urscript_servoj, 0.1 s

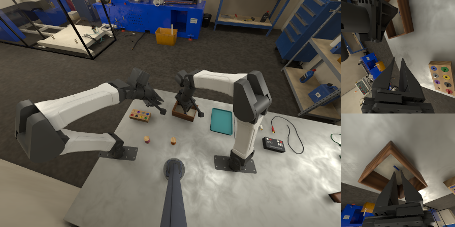R joints 42 23 94 53 87 -2, 330 -49 42, 9 16 -98, -70 71 5, 14. L joints 31 -24 132 29 89 73, 311 97 137, 57 -36 -74, -45 62 -65, 18. Camera -89 7 633, 55 6 -83, 10 -100 0
servoj([0.7256, 0.4066, 1.6324, 0.9290, 1.5102, -0.0404]) # right
rq_move(208) # right
servoj([0.5429, -0.4149, 2.3053, 0.5125, 1.5601, 1.2686]) # left
rq_move(195) # left

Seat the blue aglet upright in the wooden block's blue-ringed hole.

servoj([0.7351, 0.3978, 1.6487, 0.9019, 1.4648, -0.2959]) # right
